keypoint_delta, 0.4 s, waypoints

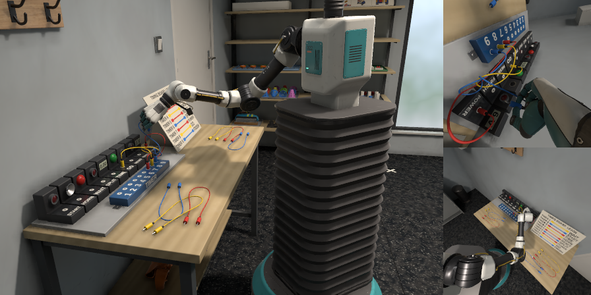R -343 434 1471, -64 70 32, -34 12 -93, 0, tips 18 35 106, 19 56 107, 6 45 62, -10 43 56, -22 42 51. Base. Camera 1307, -1 34 94, 100 3 0

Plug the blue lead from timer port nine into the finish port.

R485531482456453494459449502t501518490i503484490m500500501r500500500l501499500 B500500500
